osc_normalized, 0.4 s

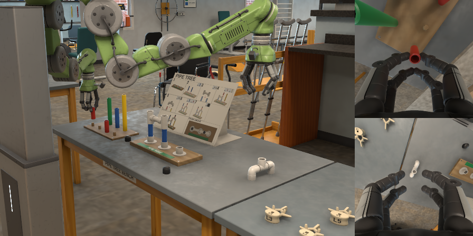R 505 -459 1185, 0 0 -100, -34 94 0, 33, tips 18 -25 146, 18 24 146, -18 24 146, -18 -24 146. L 435 528 952, 0 0 -100, -88 -47 0, 15, tips 18 17 146, 18 -14 146, -18 -5 146, -18 6 145. Base. Camera -622 -1326 1467, 64 72 -26, 75 -66 0

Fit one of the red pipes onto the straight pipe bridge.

[-0.001, -0.003, -0.001, 0.000, 0.000, 0.000, 0.48, 0.000, 0.000, 0.000, 0.000, 0.000, 0.000, 0.000, 0.000, 0.000, 0.000, 0.000, 0.000, -0.005, -0.492, 0.289, 0.008, -0.004, 0.000, 1.00, 0.000, 0.000, 0.000, 0.000, 0.000, 0.000, 0.000, 0.000, 0.000, 0.000, 0.000, 0.000, 0.000, 0.000, 0.000]
